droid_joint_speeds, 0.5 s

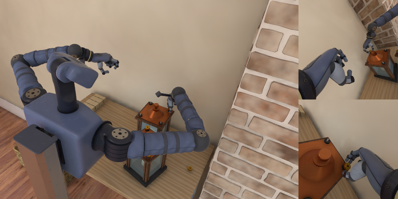R joints 82 51 -81 96 73 -55 19, 619 -199 1075, 4 2 -100, 87 49 5, 32, tips 15 23 124, 24 71 125, 6 71 125, -10 41 64, -22 39 58. L joints 98 66 -73 128 83 -46 27, 479 115 1282, 33 -34 -88, -62 63 -47, 18, tips 17 -24 106, 17 -70 108, 6 -44 74, -10 -40 66, -21 -39 60. Torso joints 781. Base. Camera -450 -606 1994, 71 36 -61, 51 -86 7

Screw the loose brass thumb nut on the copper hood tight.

[-0.07, -0.31, 0.22, -0.88, 1.26, -0.59, -2.43, 0.66, 0.000, 0.000, 0.000, 0.000, 0.000, 0.000, 0.000, 0.000, 0.000, 0.000, 0.000, 0.000, 0.000, 0.000, 0.000, 0.00, 0.00, 0.00, 0.00, 0.00, 0.00, 0.00, 0.81, 0.000, 0.000, 0.000, 0.000, 0.000, 0.000, 0.000, 0.000, 0.000, 0.000, 0.000, 0.000, 0.000, 0.000, 0.000, 0.001, 0.000, 0.000, 0.000]
